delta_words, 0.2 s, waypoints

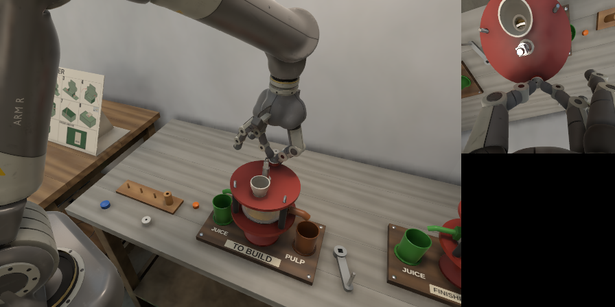R 100 423 538, -2 100 3, -74 -3 67, 6, tips 0 -15 173, 30 96 175, 0 14 176, -30 97 175. Base. Camera 658, -2 61 79, 100 3 0

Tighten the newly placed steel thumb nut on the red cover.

R down 2 near 1 tipaway 0 close 6t500509496i500505498m500481490r500504498 B500500500
